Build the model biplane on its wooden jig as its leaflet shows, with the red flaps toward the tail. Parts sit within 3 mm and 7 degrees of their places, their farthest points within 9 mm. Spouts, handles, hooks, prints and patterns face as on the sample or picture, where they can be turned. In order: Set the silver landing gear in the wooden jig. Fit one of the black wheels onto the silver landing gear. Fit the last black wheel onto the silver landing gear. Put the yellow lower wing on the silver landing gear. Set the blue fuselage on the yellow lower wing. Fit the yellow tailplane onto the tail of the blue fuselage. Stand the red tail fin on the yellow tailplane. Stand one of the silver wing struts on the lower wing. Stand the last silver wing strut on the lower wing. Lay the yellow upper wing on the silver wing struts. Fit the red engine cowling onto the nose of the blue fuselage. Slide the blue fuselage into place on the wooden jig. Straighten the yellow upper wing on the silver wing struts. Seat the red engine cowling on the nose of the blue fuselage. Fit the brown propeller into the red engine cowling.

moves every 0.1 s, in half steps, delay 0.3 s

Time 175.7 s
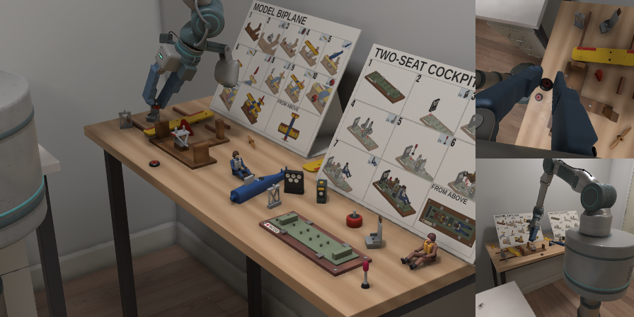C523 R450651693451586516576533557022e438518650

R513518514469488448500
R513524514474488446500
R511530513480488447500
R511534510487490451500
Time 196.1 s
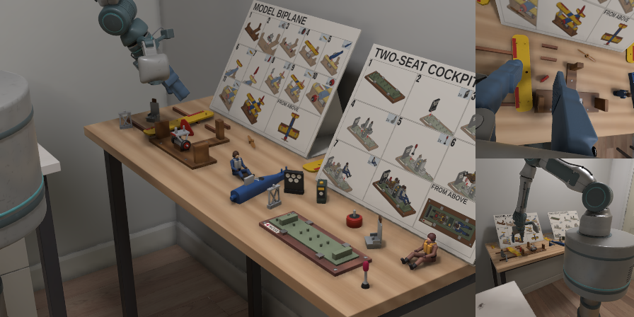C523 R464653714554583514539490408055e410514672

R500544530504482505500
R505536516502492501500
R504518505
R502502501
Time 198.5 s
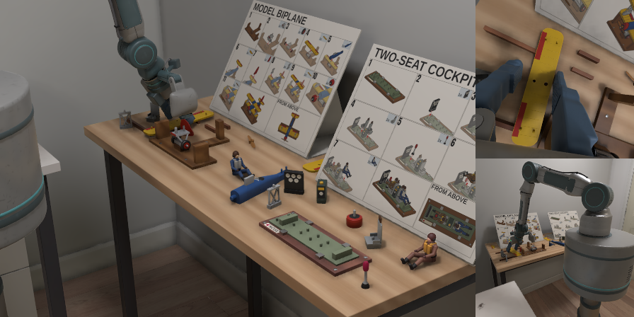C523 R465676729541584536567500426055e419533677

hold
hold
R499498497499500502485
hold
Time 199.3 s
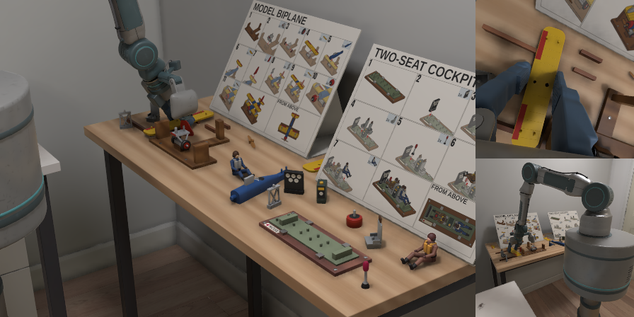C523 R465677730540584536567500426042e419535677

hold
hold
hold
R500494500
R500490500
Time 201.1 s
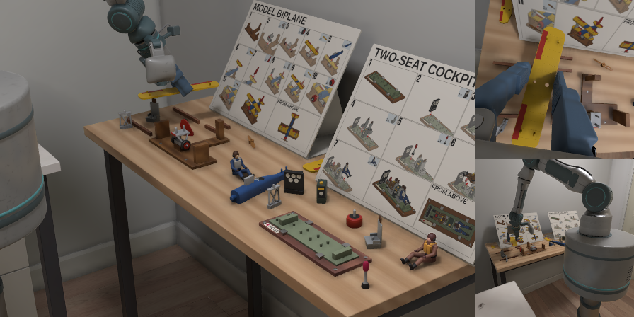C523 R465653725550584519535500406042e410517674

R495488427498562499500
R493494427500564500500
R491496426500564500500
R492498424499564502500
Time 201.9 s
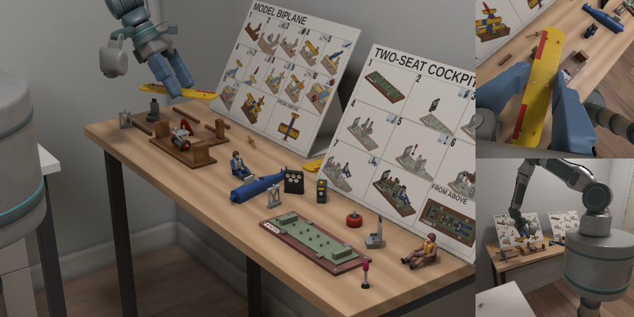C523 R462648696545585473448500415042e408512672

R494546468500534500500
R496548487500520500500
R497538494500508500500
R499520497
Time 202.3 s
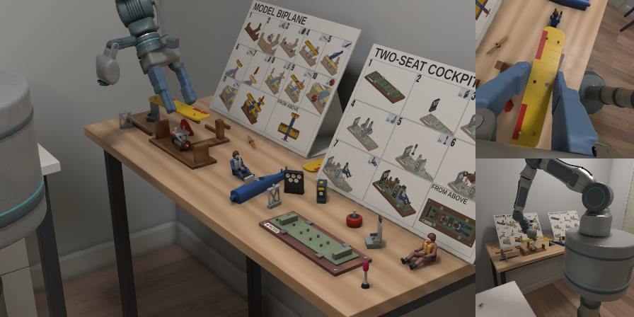C523 R460654683532585458420500439042e413515671

hold
hold
hold
R498502499
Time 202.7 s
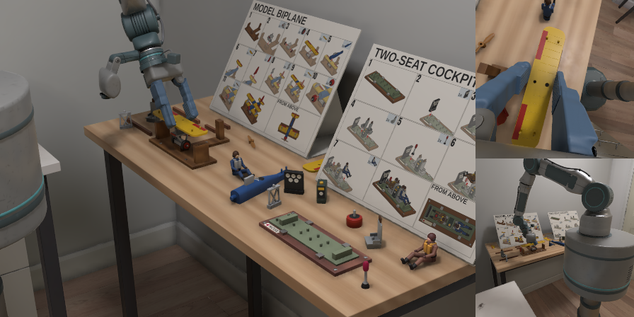C523 R460661682529585456417500445042e416523674

R498506499
R498506499
R498504499
R498504499
R498506499
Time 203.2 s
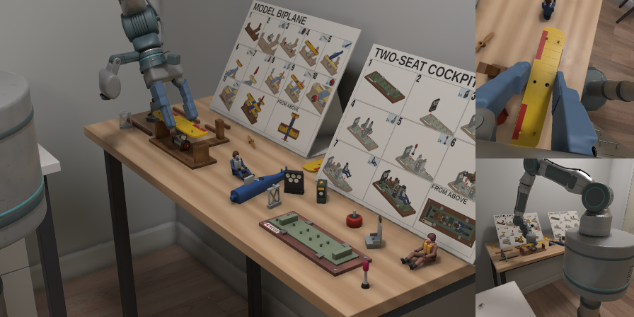C523 R460662682529585456417500444042e416523674

R501506498
R501506498
R499510497502502501500
R499510497
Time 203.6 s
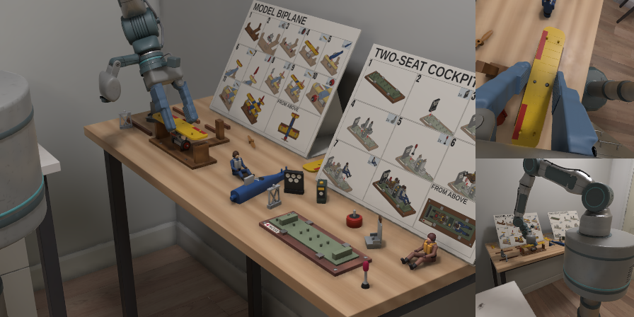C523 R459664683529585456417500444042e417525675

R499510497
R499510497
R499510497
R499510497
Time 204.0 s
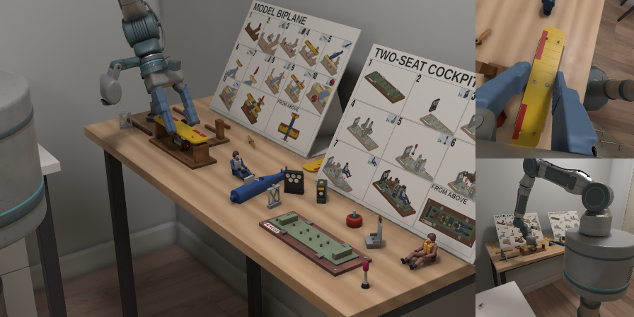C523 R460665683529585456416500445042e417526675

R500510496
R500512496
hold
hold
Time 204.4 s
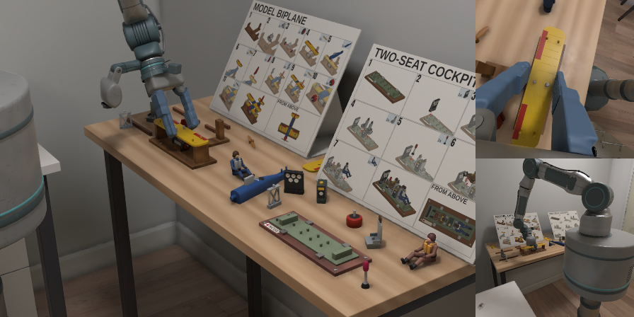C523 R460667683529585456416500445042e418528675

hold
hold
R499504497
R499498497499500502511
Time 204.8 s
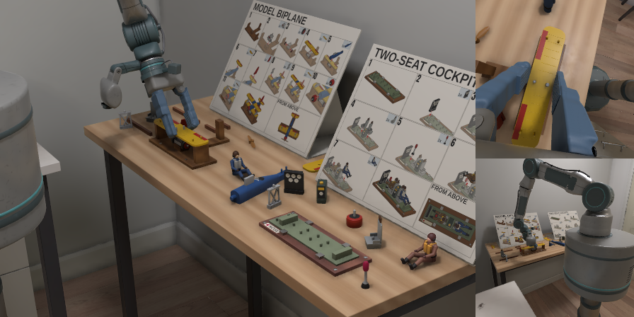C523 R460667683529585457416501445042e418528675

hold
hold
hold
R498496499
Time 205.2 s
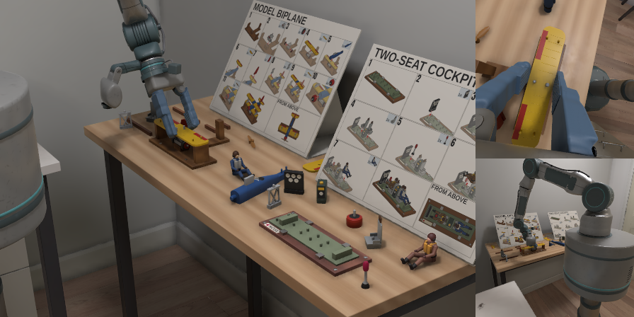C523 R460667683529585457416500445045e418528675

R498496499
hold
hold
R497496496
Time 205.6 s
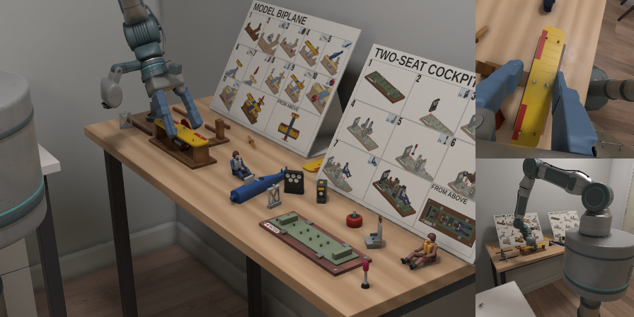C523 R460667683528585456416500445053e418528675

R495492497
R493482501
R495472502
R498460499501502498500
R505452491503506499500
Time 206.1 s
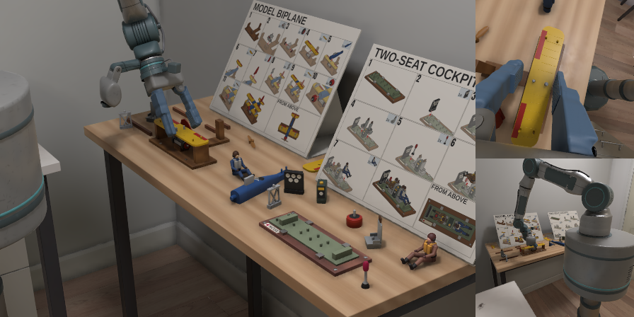C523 R459667683528585456416500445053e417527675

R521452468504516500500
R538456443509528500500
R552464426516542499500
R557472417519552498484
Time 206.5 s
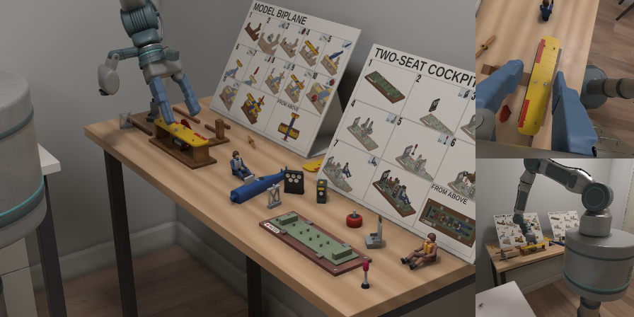C523 R459658682528586457415501448053e416521673

R558482415520556497500
R556492419522558498500
R554498422522558498500
R555502425522560498500
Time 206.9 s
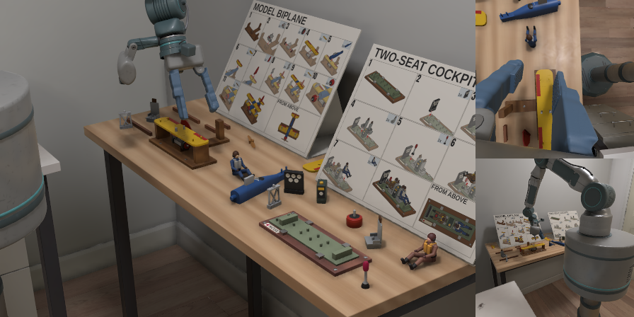C523 R471651666515591460403506478050e425512660

R553508424522560498500
R554514422522558498500
R557522421520554497500
R556530423517550498500
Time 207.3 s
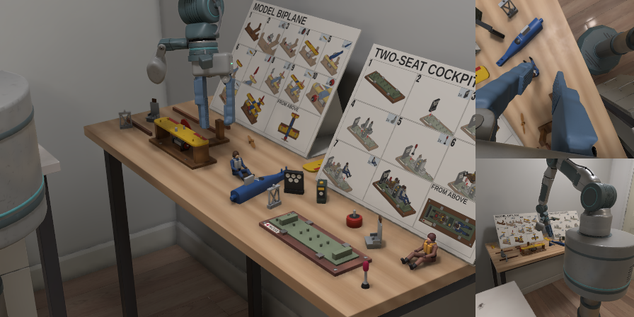C523 R481651652502595470402507517037e437510643

R548538435515540497500
R537542447511528497500
R519542467505514498500
R507536486503506499500
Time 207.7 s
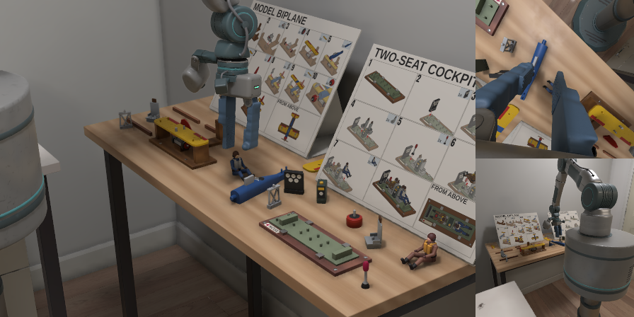C523 R495658633493599488419502559037e448514626

R500520496
R498506499
hold
hold
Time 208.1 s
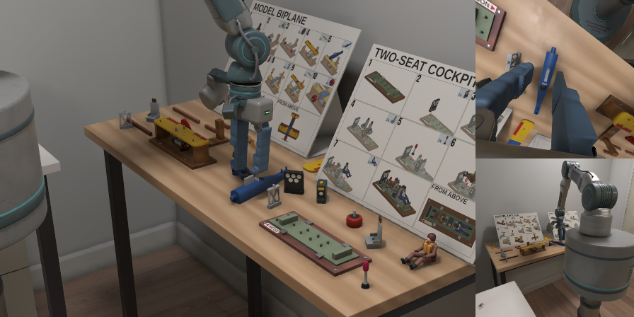C523 R500666627492599493426499567037e454522619

hold
hold
R496496500
R495496502
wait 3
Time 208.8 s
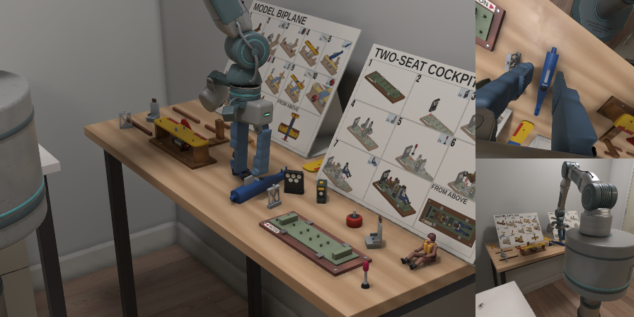C523 R500667627493599493426500567037e455523619

R498504499
R498514499
R496526498
R496532498
R496532498
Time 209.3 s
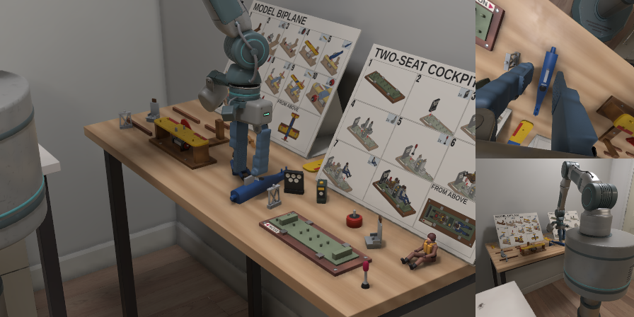C523 R499667628493599493426500567037e455523619

R496528498
R496522498
R496518498
R496512498
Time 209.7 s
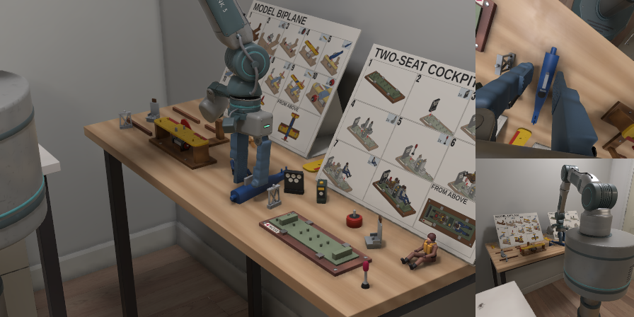C523 R499674627493599493426499567037e457528620

R498506499
R498502499
hold
R498498499
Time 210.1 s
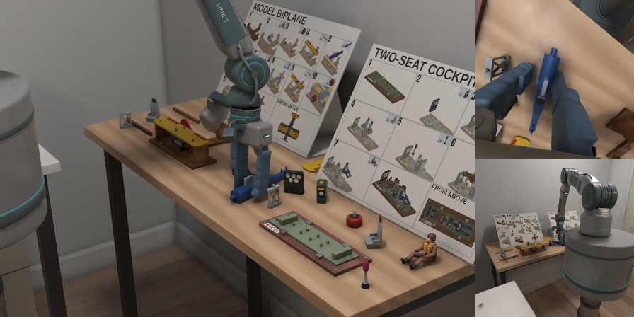C523 R499678627493599493426500567037e458532620

R498496499498500499485
hold
hold
hold
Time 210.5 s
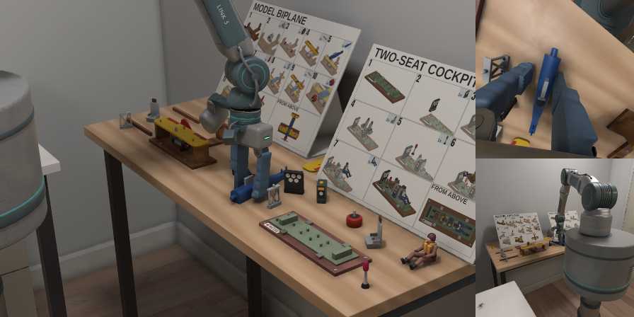C523 R499679627493599493426500567037e459532620

hold
R498498499500500500497
hold
hold
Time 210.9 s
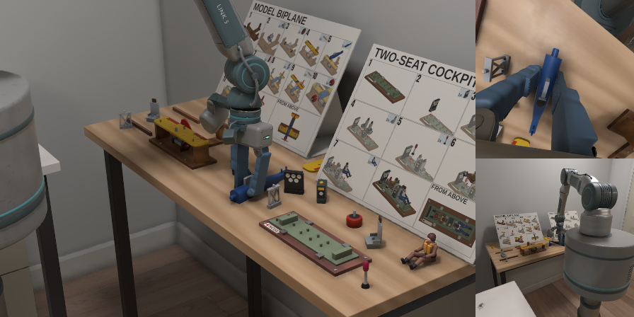C523 R499679627493599492426500567025e459532620

R498494499
R497488501
R497480501
R496472500
R494460503
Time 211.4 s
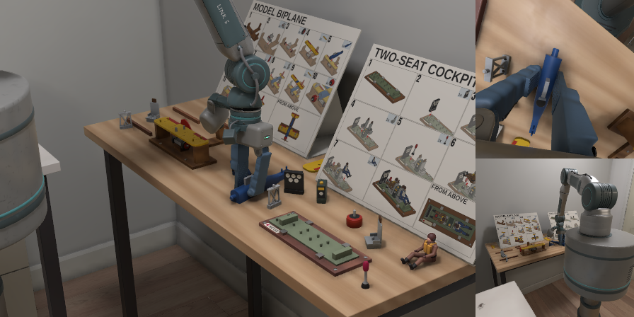C523 R500679627493599492426500567025e459532620

R490450511
R481442528500502500500
R468436549500506500500
R456434567500508500500
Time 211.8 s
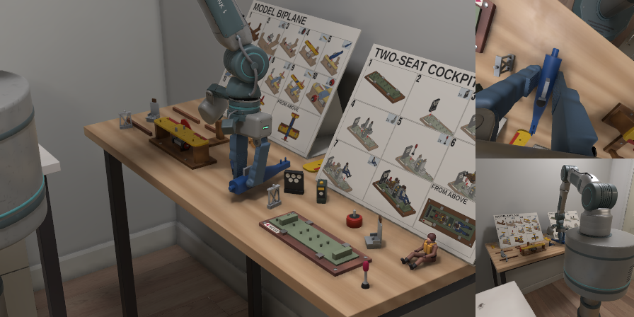C523 R499674627493599492426500567025e457528620

R448436579500508500500
R441446587500510500500
R439454592500512500500
R437464596501514503500
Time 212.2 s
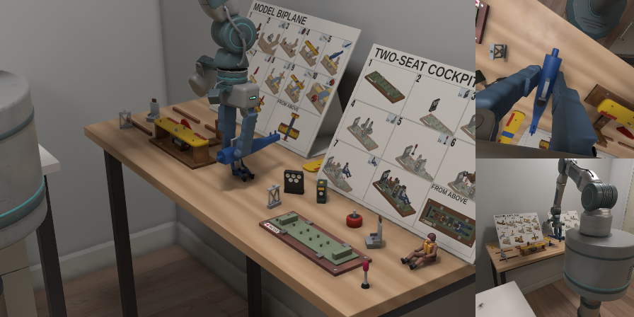C523 R492660639493599492429501570025e450517625

R436472597501512503500
R434484596502512501500
R435492599500512500500
R436506597500510500500
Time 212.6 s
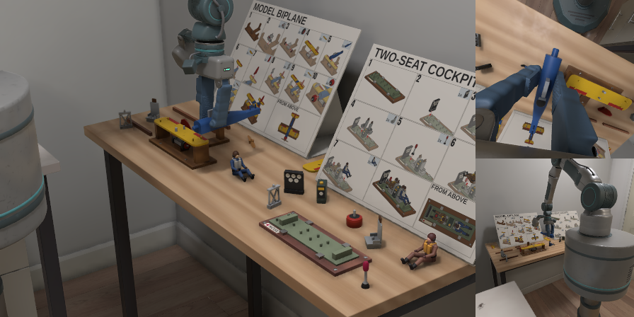C523 R479651659492599493435501576025e440508636

R439518592502510501500
R448528574502508501500
R461534558
R475538535502502501500
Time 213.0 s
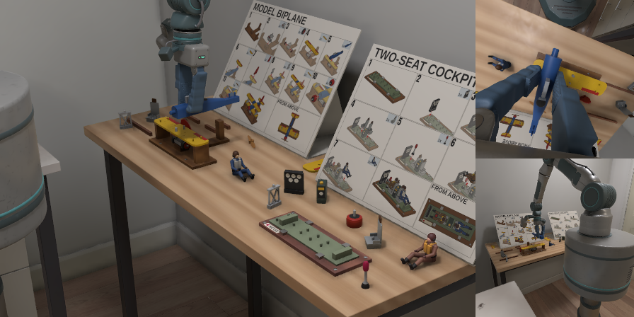C523 R466651679492599493441501581025e431508649

R490534515
R496520503
R498506499
hold
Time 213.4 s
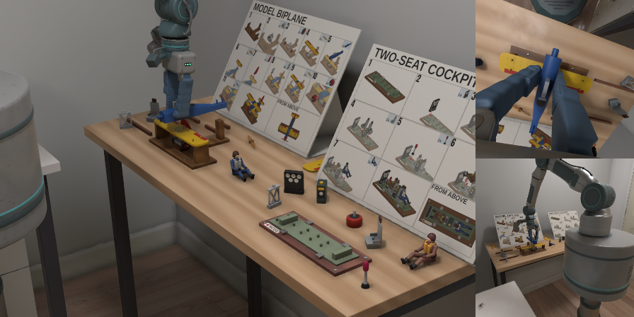C523 R459658690491599493444501583025e428514658

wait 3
R499498497
hold
R499498497
hold
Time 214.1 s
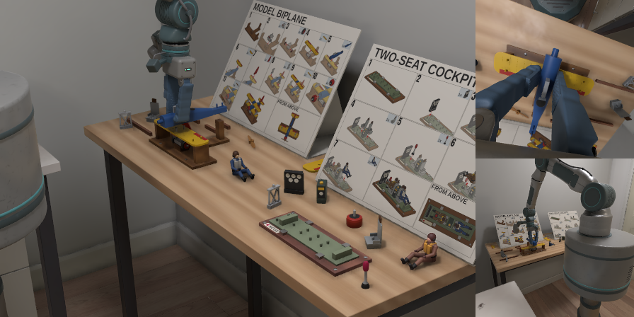C523 R459660691491599494444500583025e429516659

hold
R500500500
R501504498501500498500
R499506497
R498506499
R498504499
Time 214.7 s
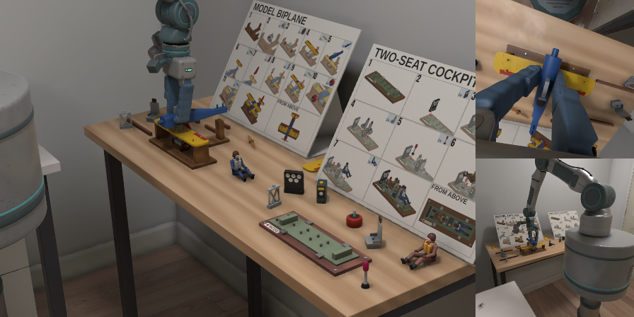C523 R459661691491599494444500583025e429516659

R498504499
R498506499
R499506497
R499508497
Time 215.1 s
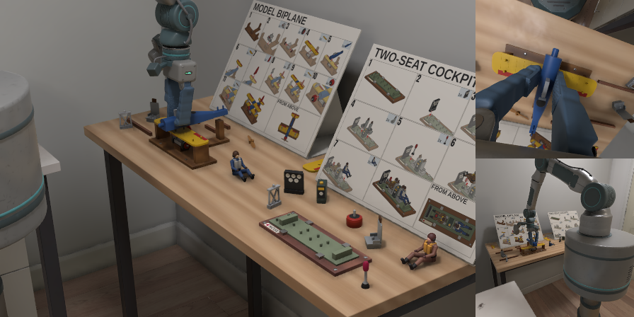C523 R459663691492599494444500583025e429517660

R499510497
R497512496500502500500
R497514496
R497516496500500500500
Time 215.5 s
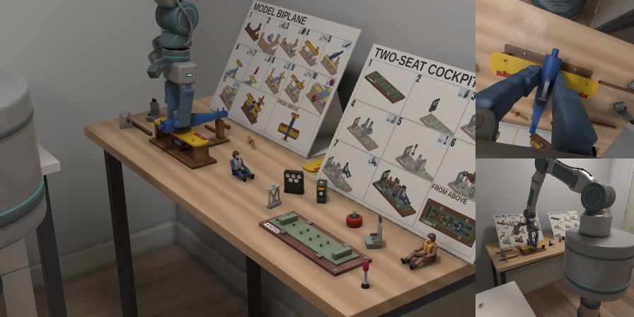C523 R459664690492599494444500583025e430518660

R499518497
hold
hold
R498506499
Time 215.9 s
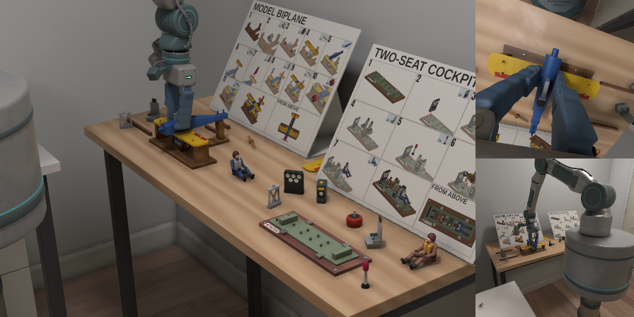C523 R459665690492599494445501583025e430520660

R498498499
hold
R498498499500502500512
hold
hold
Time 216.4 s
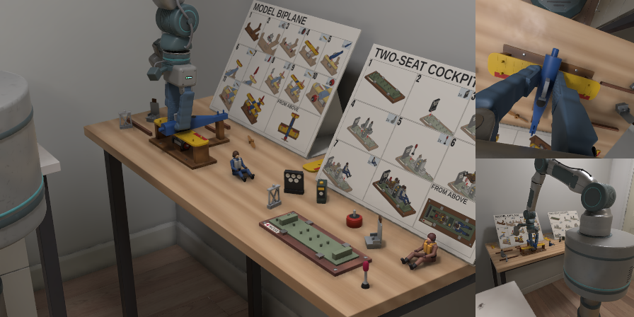C523 R459665690492599493445501583025e430520660

hold
R499496497
hold
hold
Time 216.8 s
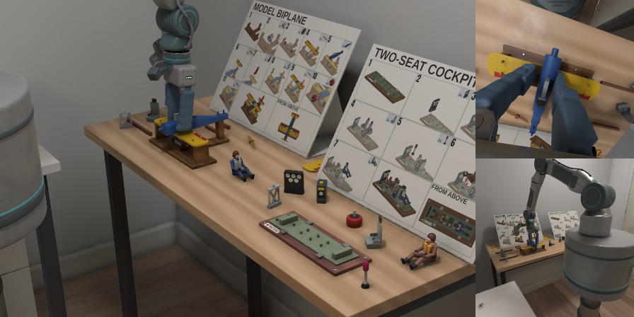C523 R459665691491599493445501584032e430520660

hold
R497496501
R496492503
R496482503
R499472502
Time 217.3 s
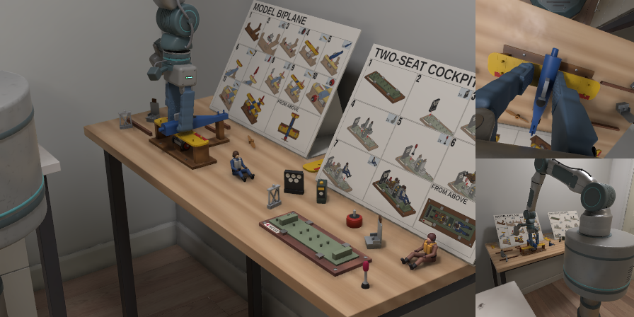C523 R459665690491599493445501584037e430520660

R503464506501498498500
R509462514499494497500
R515466519497482496500
R521474524494470495500
